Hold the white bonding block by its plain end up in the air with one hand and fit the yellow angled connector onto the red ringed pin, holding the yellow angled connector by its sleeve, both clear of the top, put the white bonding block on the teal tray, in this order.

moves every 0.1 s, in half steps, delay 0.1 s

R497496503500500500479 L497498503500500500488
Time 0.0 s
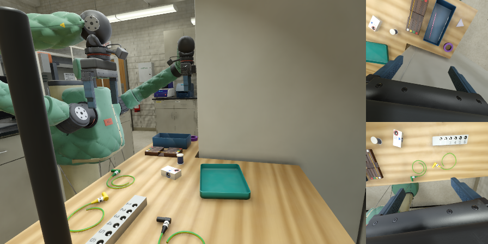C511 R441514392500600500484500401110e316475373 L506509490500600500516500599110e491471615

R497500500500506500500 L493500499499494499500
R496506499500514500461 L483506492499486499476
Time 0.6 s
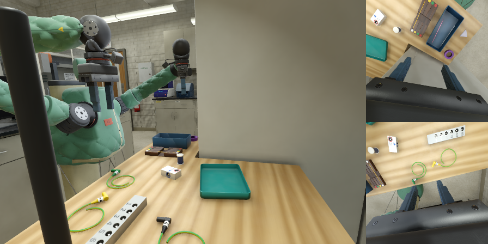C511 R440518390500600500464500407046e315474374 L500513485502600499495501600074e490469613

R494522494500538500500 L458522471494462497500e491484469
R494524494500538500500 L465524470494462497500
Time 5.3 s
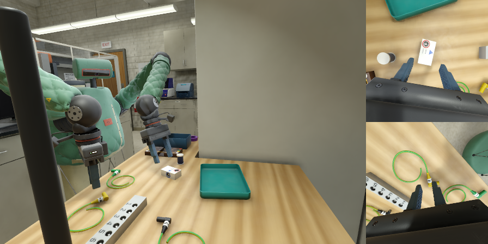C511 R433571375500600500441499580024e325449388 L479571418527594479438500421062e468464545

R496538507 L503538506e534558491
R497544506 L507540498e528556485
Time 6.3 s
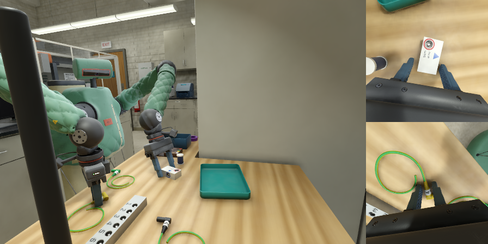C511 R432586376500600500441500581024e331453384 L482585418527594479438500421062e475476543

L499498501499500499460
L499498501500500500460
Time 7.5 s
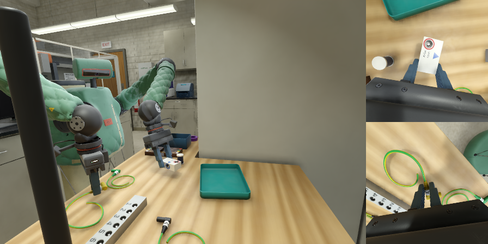C511 R432575376500600500440500580012e327450387 L481574417526594479438500421039e474473546

R513430510508478489500 L457438492493508521500
R519438515510470484500 L445448488492512528500
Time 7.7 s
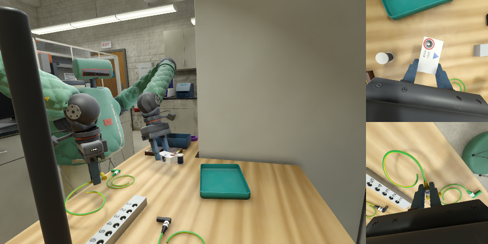C511 R433567377504600502435501576012e322451388 L478567417520595476436494423039e476472549

R520452517510466481500 L438466487491514530500
R517464517510466481500 L436476489489514531500
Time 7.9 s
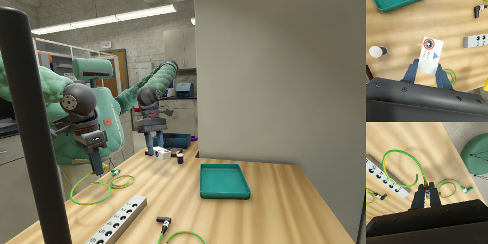C511 R436561379510599507426503568012e315455387 L471562415508596473434485426039e479474551

R517470517510468481500 L436480489489514531500
R519468518508468480500 L436478489486514531500
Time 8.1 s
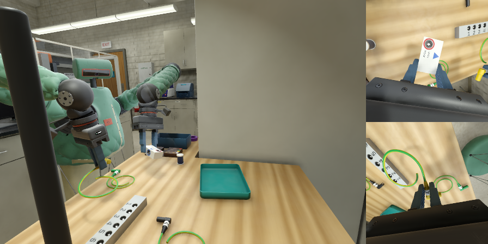C511 R438557381517598513417507556012e308464383 L463560413493595468432472432039e484482554

R517468519507468479500 L436478489486512531500
R516468518505468477500 L435478490486512531500
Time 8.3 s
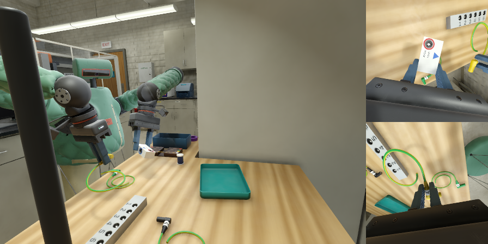C511 R440555382521596517413511548012e307467382 L458558412483592465433463436039e486485555

R516468515504470476500 L438478490486514529500
R517468517504470476500 L438478490485514530500
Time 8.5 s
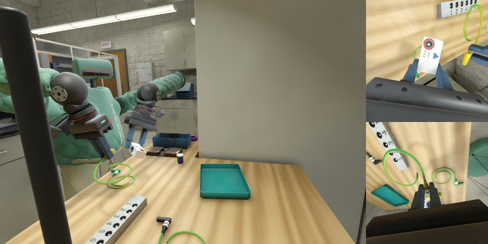C511 R442552383527594521409518538012e303473379 L451556411472588462435453440039e489492556

R519468518502470474500 L438476490485512530500
R519468518501470476500 L440474490484510529500
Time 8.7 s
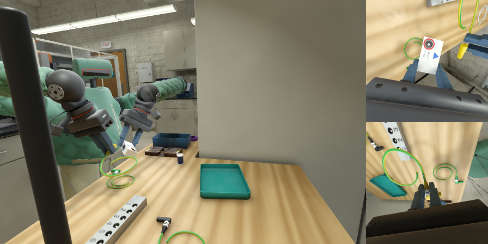C511 R445548385535590527407528525012e300482376 L443553409457580459439440448039e493504556

R516468518501470476500 L449470490486510523500
R516468518501472473500 L463466489490508516500
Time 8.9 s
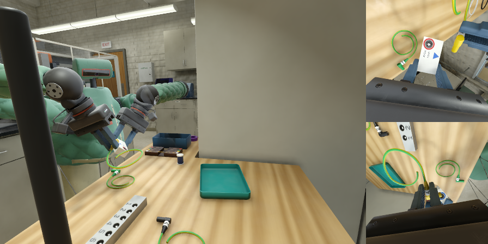C511 R447545387539586532408537514012e299487374 L437550408448574456443432454039e494510555

R516466515499474472500 L477466492495502509500
R516468518497474472500 L487472493499500504500
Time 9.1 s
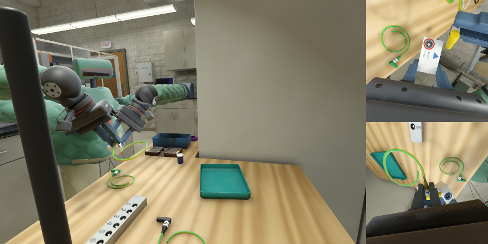C511 R448542388544583535410544507012e298490373 L435548407446571456444430456039e494511555

R517474519497474472500 L494482497
R519484521497474472500
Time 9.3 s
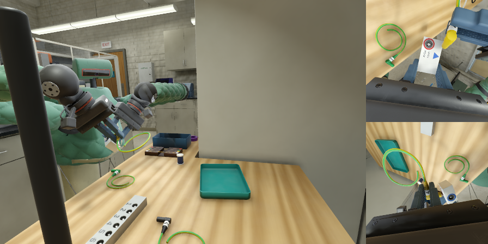C511 R451539391549578539417555495013e297497371 L434545406445571456445429455039e494511553

R519496524498480476500
R515510522498486482500
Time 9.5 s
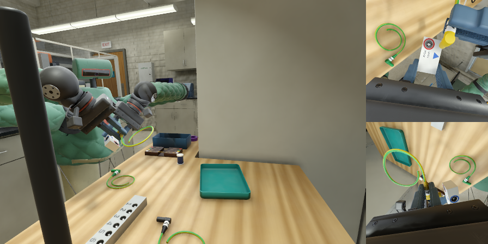C511 R453539393553573543423563488013e297502370 L434545406445571456445429455039e494511553

R507516518
R503514511
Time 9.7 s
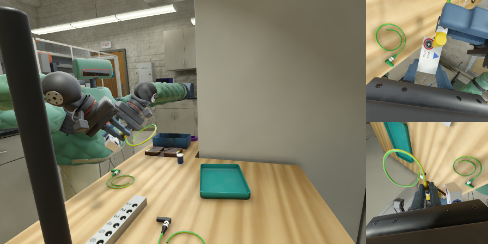C511 R454541395555571544426566486013e297503369 L434545406445571456445429455039e494511553

R500506506
hold
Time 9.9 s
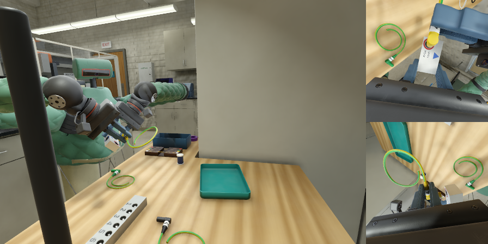C511 R454542395555571544426566486013e298503369 L434545406445571456445429455039e494511553

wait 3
R497496503
hold
hold
R499494501500498497500 L497494503
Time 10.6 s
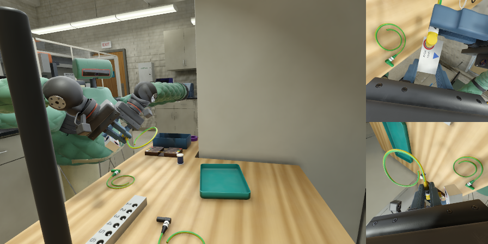C511 R454542395555571544426566486013e297503369 L434545406445571456445429455039e494511553

hold
R497498500500498497500
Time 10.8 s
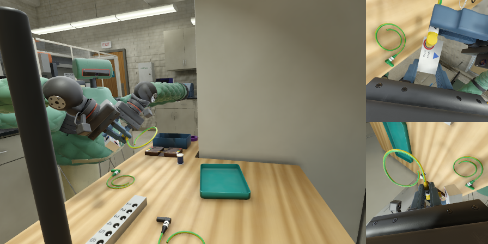C511 R454542395555571544427566485013e297504369 L434545406445571456445429455039e494511553

R494500500501498496500
R493500499
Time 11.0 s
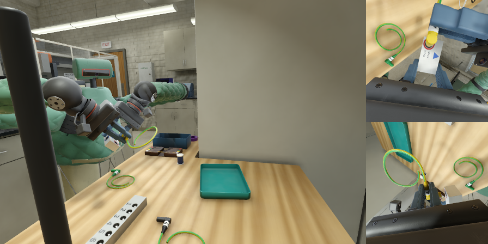C511 R454542395556570545428567485013e297504369 L434545406445571456445429455039e494511553

R493500502
R493500502
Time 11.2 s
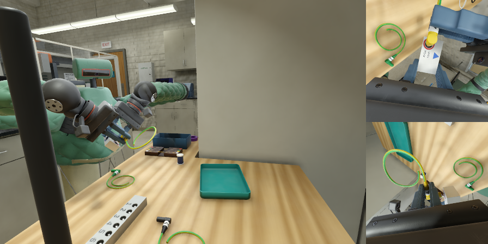C511 R454543394556569546428568485013e296504369 L434545406445571456445429455039e494511553

R493502502
R492502500
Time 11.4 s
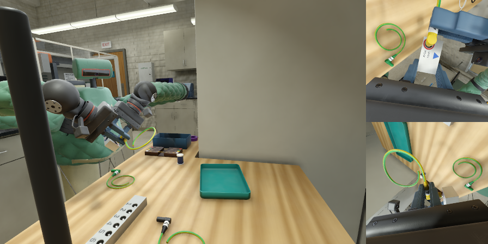C511 R453543394556569546428568485013e296504370 L434545406445571456445429455039e494511553

R490504502
R490504502
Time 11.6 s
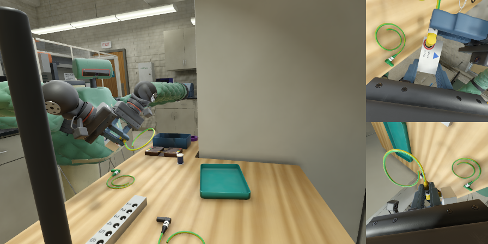C511 R452544394556569546428568485013e294504370 L434545406445571456445429455039e494511553

R490504502
R489504500 L500496503
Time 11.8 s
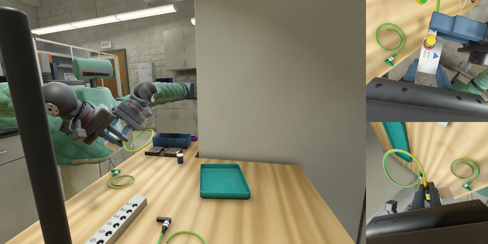C511 R451544394556569546428568485013e294504371 L434545406445571456445429455039e494511553

R487508502 L501494504496500499500
R489510503507494504500 L503496508489506497500
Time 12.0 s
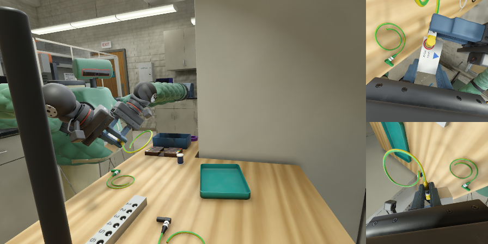C511 R450545394556569546428568486013e293504371 L434545406444571456445429455039e494511553

R489512506519488507500 L506498508482514496500
R490514504526484508500 L509502508476518496500
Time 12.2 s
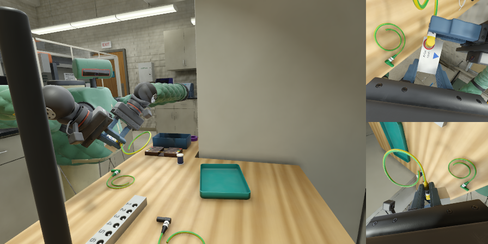C511 R449546394554568550427568487013e294506370 L434546406443569455443428461039e495516554

R490514504523484508500 L510500507476516496500
R484508502503496506500 L509490503493500499500
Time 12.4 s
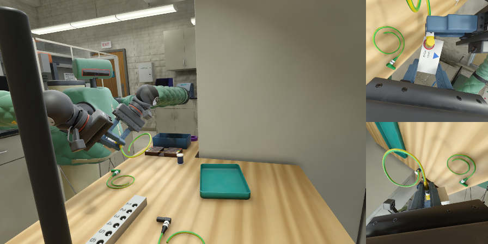C511 R449548394550564558427567489013e295508369 L434547407441567455440426469039e496519555

R480500498484512502500 L503480500511484500500
R479496499475520501500 L500476500520474500500
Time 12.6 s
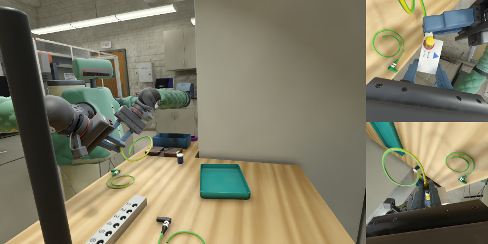C511 R448549393549564559425566491013e293506371 L434548406439566456440425470039e495519554

R483496500476518499500 L501480499518476498500
R492504503496502501500 L510490501500492497500
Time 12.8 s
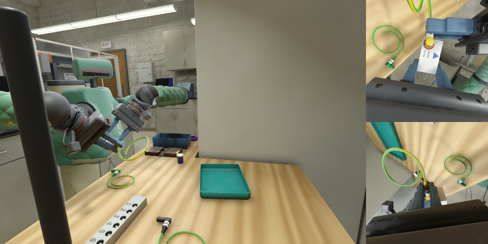C511 R447548393553568550425566491013e291503372 L433546406442569457443427462039e495515553

R497512506516486504500 L517498502482506496500
R500516506524478504500 L523502505472514495500
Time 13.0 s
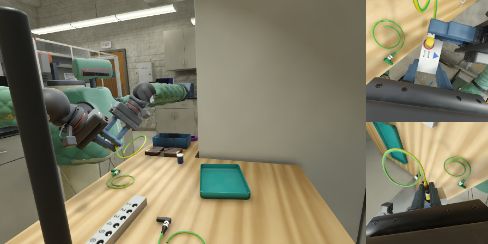C511 R446548394554568549425566492013e291504372 L432546407442569457443428460039e495517554

R496510507520478502500 L519498507473514496500
R487500504500492500500 L510488504490500499500
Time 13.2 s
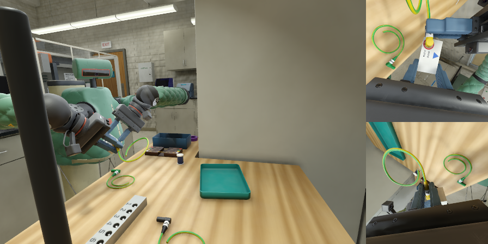C511 R447550394550563560425566493013e294508370 L434548407439566455440425471039e496523555

R482494502482508499500 L503478500510484498500
R480494500473518499500 L499476499521474498500
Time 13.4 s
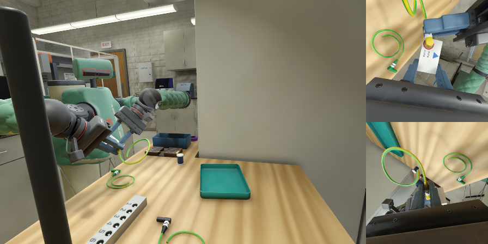C511 R447550393550564558425566492013e291505371 L434548406439565456441425471039e496520554

R483498500475516501500 L503480497520474497500
R496500501487502499500 L513486498506486497500
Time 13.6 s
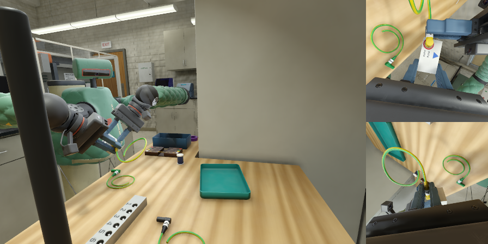C511 R445549393554568550425565493013e289503373 L432546406441569457443427462039e495516553

R506500503500488497500 L518492501491498497500
R510498504500486497500
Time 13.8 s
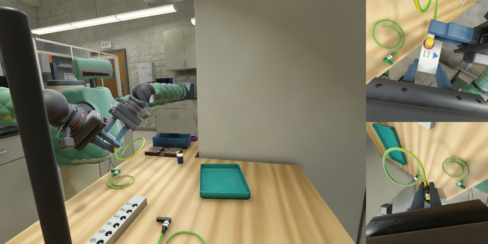C511 R446549393556569546425566491013e290502373 L432546406443570457445429457039e494514553

R509490505496490496500 L511490503494500497500
R504486507496492496500
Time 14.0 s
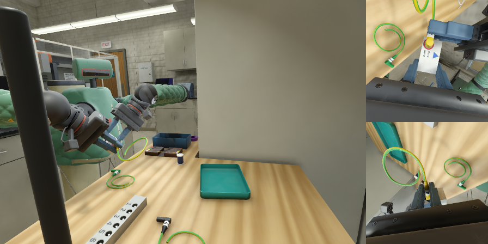C511 R447549393555569548426566490013e291503373 L434546406443569456444428459039e494514554

R503486508497492494500
L497494503
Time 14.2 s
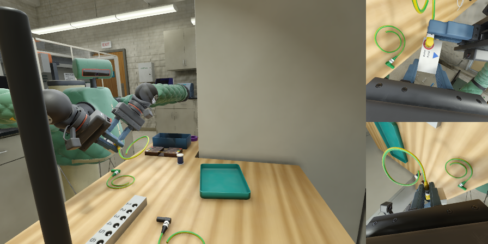C511 R448548393554569548427567488013e291503372 L434546406444569454444428459039e495513554

hold
hold
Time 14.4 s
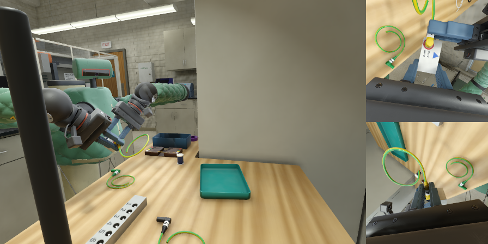C511 R448547393554568549428568486013e292504372 L434545406445570453443428459039e495512555

L497498503
hold
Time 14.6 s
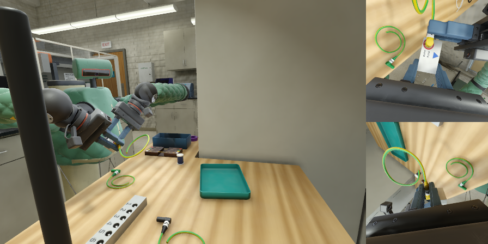C511 R448548393554568549427568486013e292504371 L434545406445570454443428459039e495512555

hold
R499496501499498499511
hold
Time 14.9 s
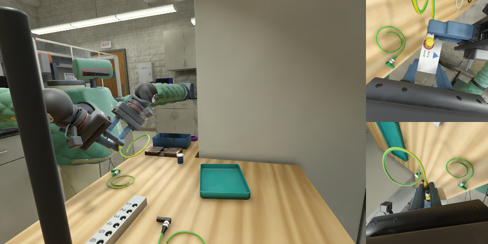C511 R448547393554568549427567486013e292504371 L434545406445569453443428459039e495513555

hold
R499496501
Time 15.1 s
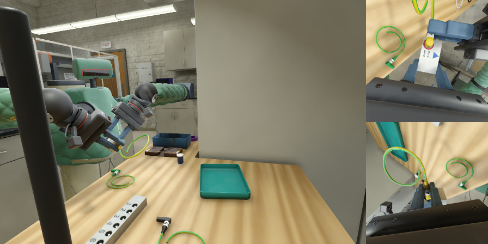C511 R448548393554568549427567486024e292504371 L434545406445569454443428460039e495513555

R497494500
R490486496
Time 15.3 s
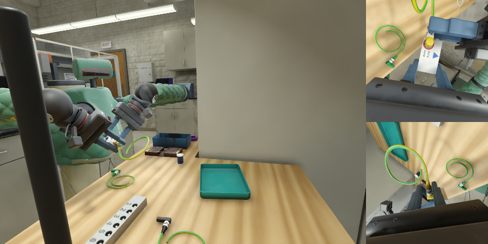C511 R448548393554568549428568486024e292504371 L434546406444569455444428460039e495514554

R481476488
R471462478
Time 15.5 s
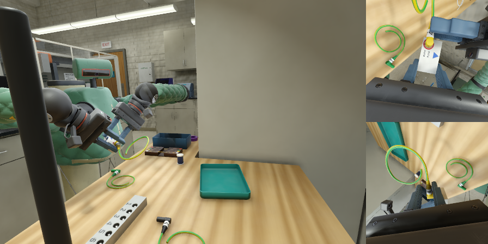C511 R447546392554568549428568485024e290504372 L434546406444569455444428460039e495513554

R467456474
R477470483 Le498528484
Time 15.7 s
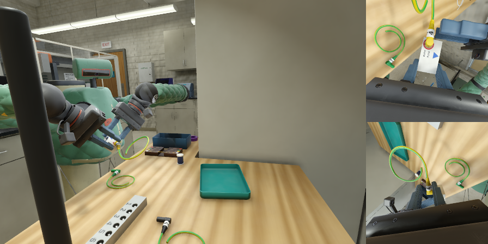C511 R445543390554568549428568485024e289504373 L434546406444569455444428460039e495513554

Le501556482
Le501574479
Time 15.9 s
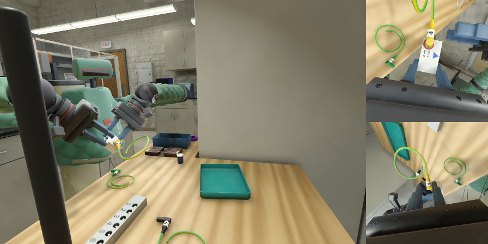C511 R442540388554568549428568485024e286503375 L434545406444569455444428460039e495518554

Le498576476
Le495572476
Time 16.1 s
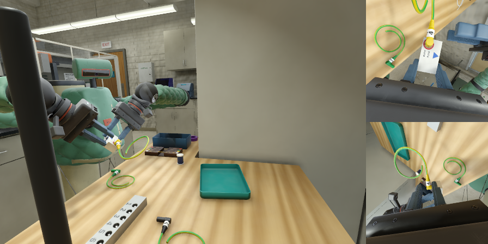C511 R442540388554568549428568485024e286503375 L434546406444569455444428460039e496526553

Le492572473
Re510504493 Le491574475
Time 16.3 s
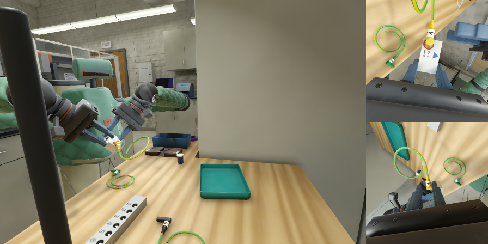C511 R442540388554568549428568485024e286503375 L434546406444569455444428460039e496530552

Le487592471
Le482586469
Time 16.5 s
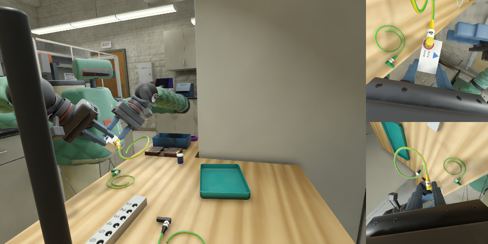C511 R442540388554568549428568485024e286503375 L434545406444569455443428460039e495536551

Le480576469
R496490501 L500498503500500497500e480562472
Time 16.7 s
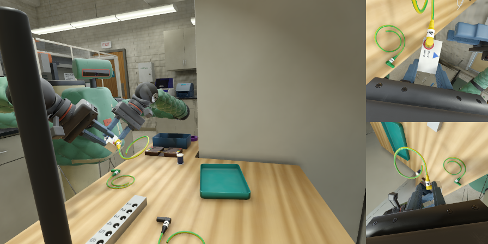C511 R442540388554568549428568485024e286503375 L434545406444569455444428460039e494545548

R484464490 L516500501506496494500e487522479
R474438481 L535504501511492491500e496484487
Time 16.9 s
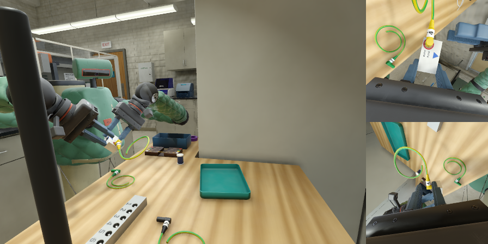C511 R442539387554568549428568485024e285503375 L435546406445570455443429459039e492551546

R474434481 L561510500517486486500e501456493
R481446490 L579514498521480481500e501442493
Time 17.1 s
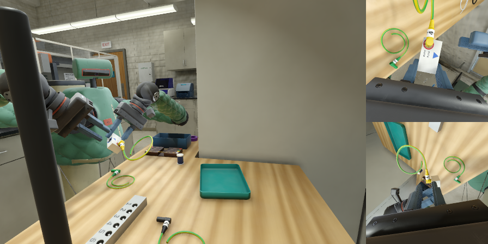C511 R439531385554568549428568485024e284502377 L440547406449575457442434453039e493547546

R491468497 L586514497521478478500e498440490
L588514498521476476500
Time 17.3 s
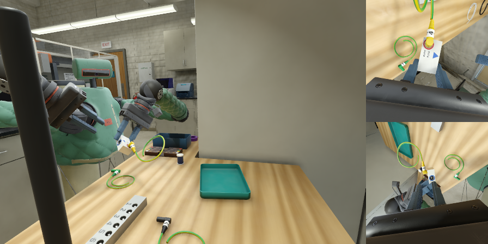C511 R437527383554568549428568485024e283502377 L450549405458582460442442443039e493540546

L588514498521476476500
L588512498519476477500
